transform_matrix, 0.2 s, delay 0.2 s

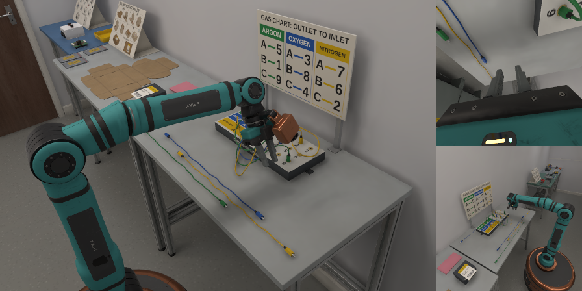R 600 -126 1014, 2 -43 -90, 100 3 1, 26. Base. Camera 20 -823 1717, 41 71 -57, 83 -55 -8
matrix: -0.027 0.999 0.021 0.600 0.901 0.033 -0.433 -0.126 -0.434 0.007 -0.901 1.014; gripper: 0.026
base: 0.000 0.000 0.000

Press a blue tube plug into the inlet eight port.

matrix: -0.021 0.999 0.035 0.510 0.643 0.040 -0.765 -0.180 -0.766 0.006 -0.643 0.965
